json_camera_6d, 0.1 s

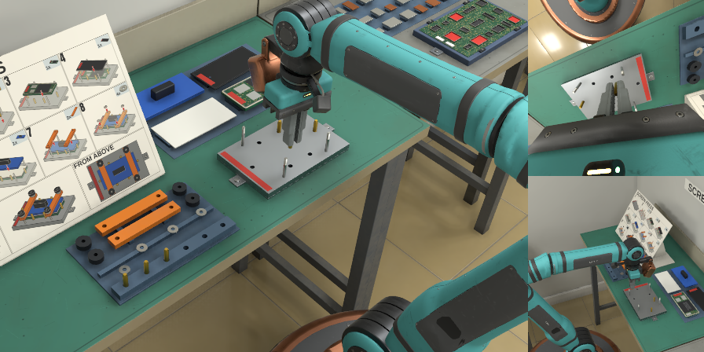R 50 -70 1382, -7 73 67, -81 35 -47, 7. Camera 984, 6 -73 -68
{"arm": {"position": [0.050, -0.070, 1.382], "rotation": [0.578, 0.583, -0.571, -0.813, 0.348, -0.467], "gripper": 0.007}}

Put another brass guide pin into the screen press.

{"arm": {"position": [0.085, -0.084, 1.426], "rotation": [0.578, 0.584, -0.570, -0.814, 0.357, -0.459], "gripper": 0.000}}
